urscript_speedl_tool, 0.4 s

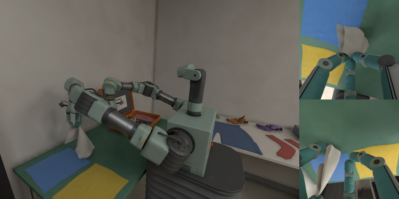R -241 392 793, -6 100 -3, 33 -1 -95, 34, tips 0 -56 147, 9 5 147, -9 5 147. L -420 392 732, -6 100 -2, -32 0 95, 2, tips 0 16 144, 5 0 147, -5 1 146. Base. Camera 622, 1 28 96, 100 -4 0

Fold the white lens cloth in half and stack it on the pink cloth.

speedl(in_tool([0.001, -0.020, 0.042, -0.05, -0.22, -0.11]), a=5) # right
rq_move(194) # right
set_thumb([0.000, 0.000, 0.000]) # right
set_index([0.000, 0.000, 0.000]) # right
set_middle([0.000, 0.000, 0.000]) # right
speedl(in_tool([0.000, -0.001, 0.000, 0.00, 0.00, 0.00]), a=5) # left
rq_move(229) # left
set_thumb([0.000, 0.000, 0.000]) # left
set_index([0.000, 0.000, 0.000]) # left
set_middle([0.000, 0.000, 0.000]) # left
set_base([0.000, 0.000, 0.000])
